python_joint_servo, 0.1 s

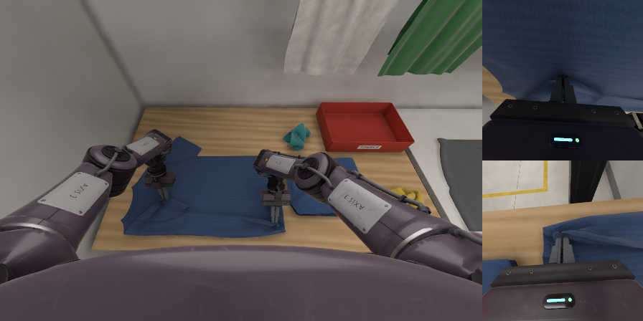R joints 56 -7 -144 24 -72 53 125, 333 -136 27, -69 0 -72, 0 100 0, 3. L joints 59 15 -125 20 -70 32 102, 431 336 27, -43 0 -91, 0 -100 0, 4. Torso joints 945. Base. Head 0 58. Camera 126 2 821, 53 0 -85, 0 -100 0
right.servo_j([0.980, -0.120, -2.511, 0.425, -1.261, 0.934, 2.188])
right.gripper.move(0.003)
left.servo_j([1.028, 0.262, -2.181, 0.344, -1.214, 0.551, 1.787])
left.gripper.move(0.004)
torso.move(0.945)
base.move(0.000, 0.000, 0.000)
head.move(0.002, 1.013)

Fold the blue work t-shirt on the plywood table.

right.servo_j([0.984, -0.107, -2.475, 0.440, -1.279, 0.899, 2.176])
right.gripper.move(0.000)
left.servo_j([1.028, 0.262, -2.182, 0.343, -1.212, 0.552, 1.788])
left.gripper.move(0.003)
